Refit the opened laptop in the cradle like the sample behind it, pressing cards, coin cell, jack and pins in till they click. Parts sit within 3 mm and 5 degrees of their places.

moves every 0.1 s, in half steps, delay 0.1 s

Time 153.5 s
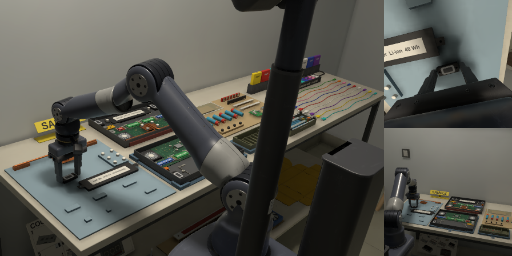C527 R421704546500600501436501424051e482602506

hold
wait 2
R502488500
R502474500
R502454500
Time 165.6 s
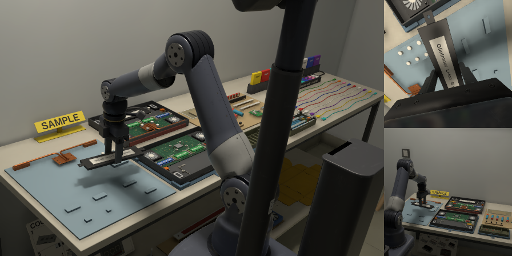C527 R459687557500600501538501407055e507579507

R589496535498596500500
R597498537498596500500
R599498539500598500500
R601498538502598498500
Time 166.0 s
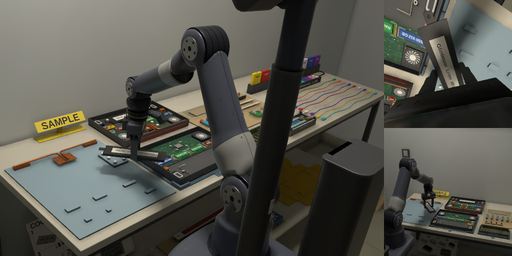C527 R480687565499600500465500406055e517576509

R599498539500596498500
R599498541500598500500
R599498539500596500500
R599498539500596498500
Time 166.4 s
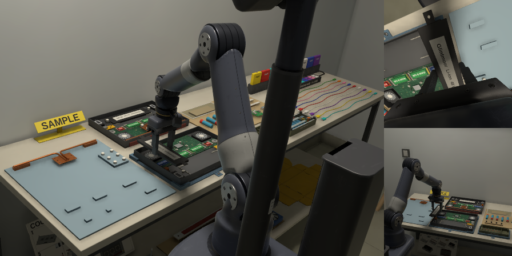C527 R499687572499600500416500446055e527575513

R599498539500598498500
R595498537500596500500
R591498535502596500500
R578504530502596498500
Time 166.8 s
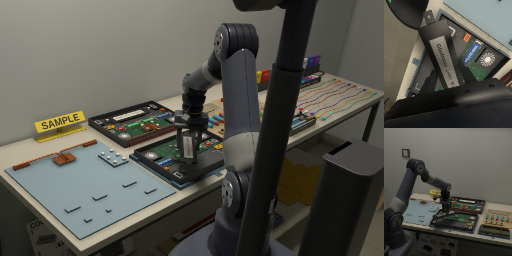C527 R522687582500600500403500526055e536576517

R560514524500588498500
R537528515500564500500
R521538506500538500500
R508536501500518500500
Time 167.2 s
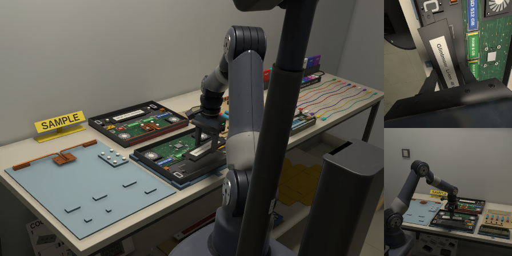C527 R531691585500600500426500567055e539579522

R502532498
R500524498
R500516498
R500506498
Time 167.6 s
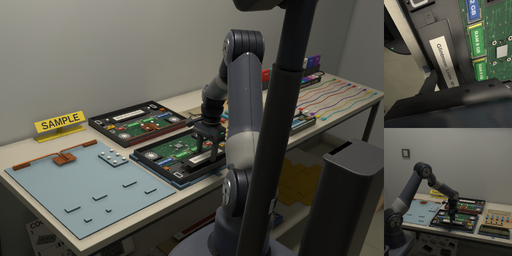C527 R532699585500600500429500571055e539582525

R500502498
hold
hold
hold
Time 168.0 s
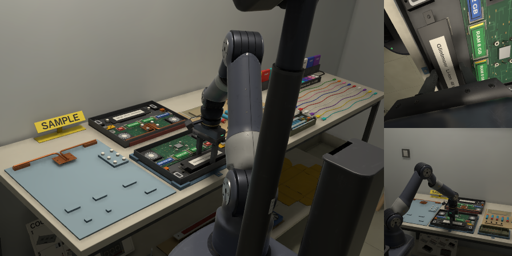C527 R532699585500600500429500570055e539582525

hold
hold
hold
R498498498
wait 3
R502500500
R502504500
R500506500500502500500
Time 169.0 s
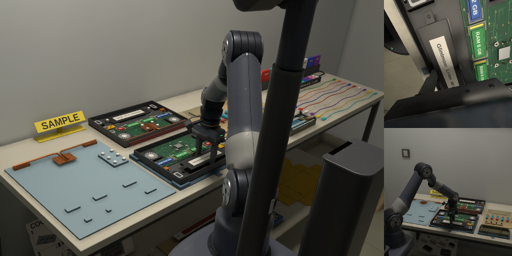C527 R532700585500600500429500570055e539582526

R500508498
R500508498
R500508498
R500506498
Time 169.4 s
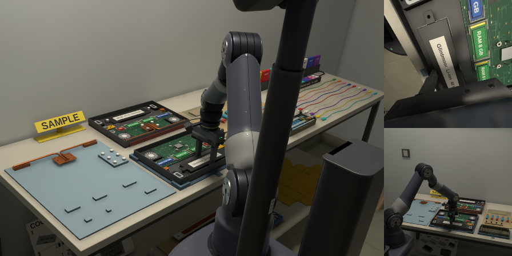C527 R532702585500600500430500571055e539583527

hold
R500498498
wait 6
R502502500
R502504500
hold
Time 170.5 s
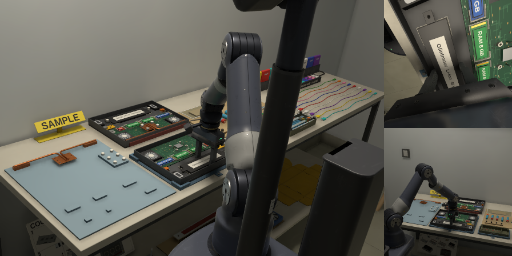C527 R532703585500600500430500571055e539584527

hold
R500500498
R500500498500500500510
R500498498500500500507
hold
R502498500
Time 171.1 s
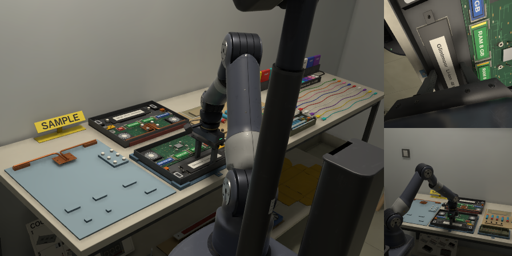C527 R532703585500600500430500571062e539583527

hold
hold
hold
R500488498
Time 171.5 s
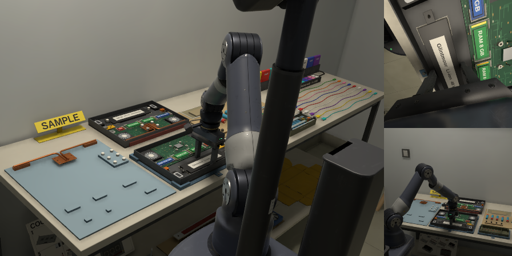C527 R532702585500600500430500571062e539583527

R500476498
R498456498
R492442499500498500500
R472440496500492500500
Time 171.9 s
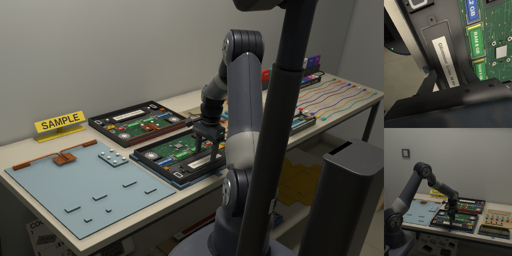C527 R530692585500600500429500570062e539579522

R445448492500484500506
R411468491502474498500
R385486489504462498516
R371498486504452498500
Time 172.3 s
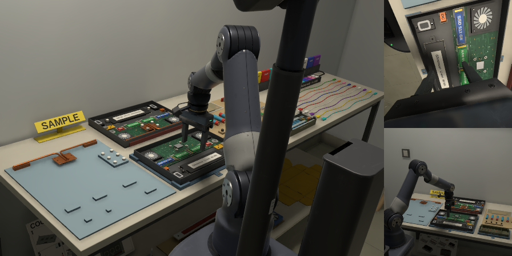C527 R509686583502600502414500552080e531577518

R371498486504448498500
R368500484504446500500
R368500484504446500500
R371500486504446500500
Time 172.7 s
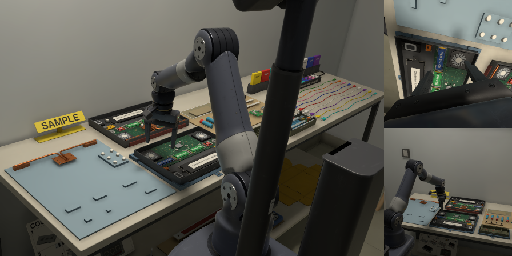C527 R484686581502600505402501518080e517581517

R371500488504446502500
R371498488504446502500
R373498486504446502500
R371500486504446504500
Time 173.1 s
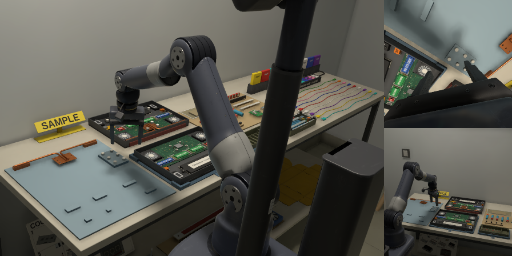C527 R455686578499600509403501477080e503588516

R371500486504446504500
R371498486504446504500
R373500486502450504500
R385506489502460504500
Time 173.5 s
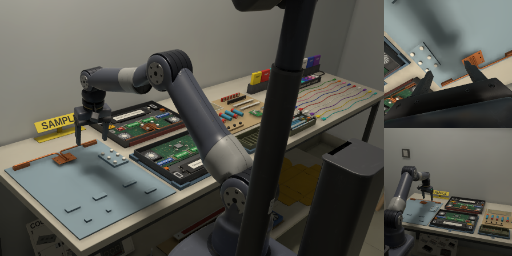C527 R426686576494599510419501441080e489601516

R407514491502470502500
R439524493502482502500
R470534496500492502500
R492532501
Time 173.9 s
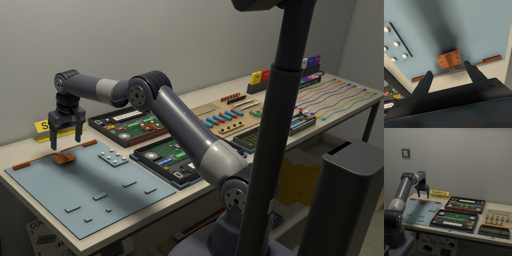C527 R411693574492599509430501429080e481615517

R500530502
R502522500
R502516500
R502506500
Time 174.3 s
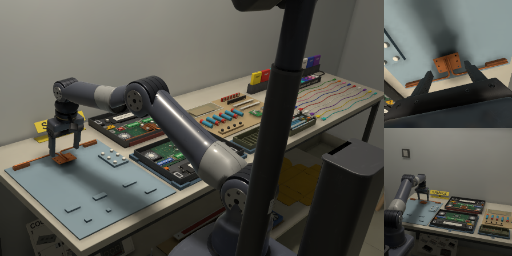C527 R411697574492599509430501429080e480618518

R504502500
hold
R502498500
hold
hold
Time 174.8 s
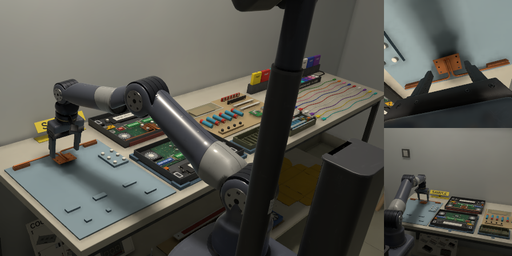C527 R411698574492599509430501429080e480618518

hold
hold
hold
R504498502
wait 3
R504498496498500498500
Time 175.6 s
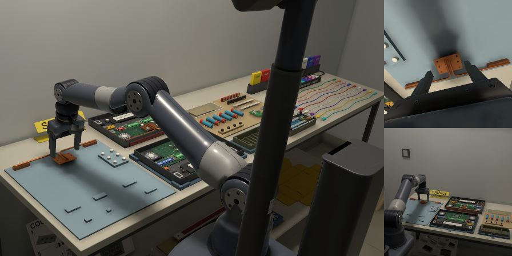C527 R411698575492599509430501429080e480618518

R506498494496500494500
R507498491491500491500
R509500489489502489500
R508510493491502491500
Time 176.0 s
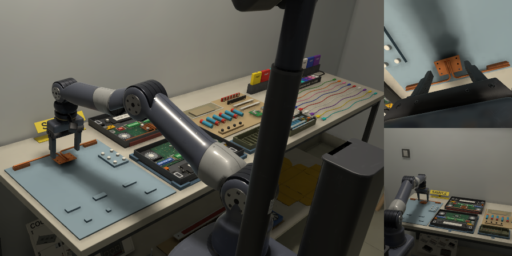C527 R412698573498600503429501430080e478622519

R504518496
R502522498498500498500
R502520500
R502514500
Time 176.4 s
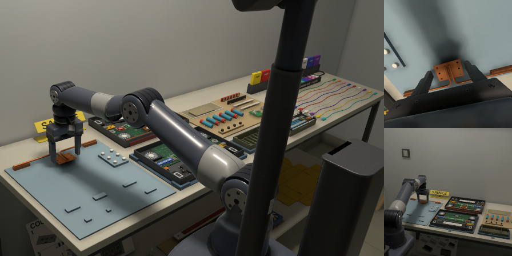C527 R412703573500600501429501430080e477628520

R502506500
R502502500
hold
R504498500500500502479
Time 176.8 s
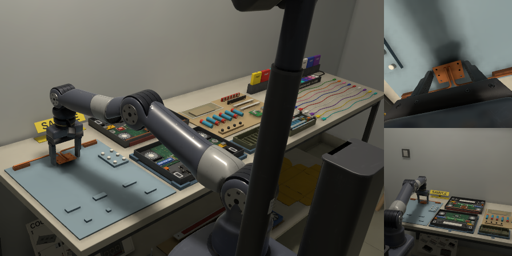C527 R412704573500600501429501430080e477628520

hold
R502498500500500500500
hold
hold
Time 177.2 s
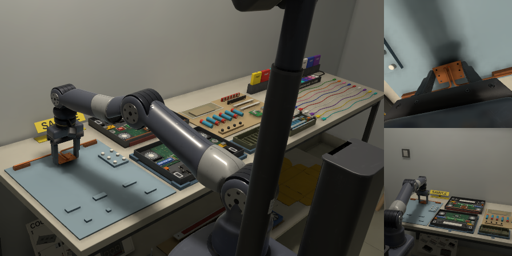C527 R412704573500600501429500430067e477628520

R502498498
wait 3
R502488500
R502474500
R502452500
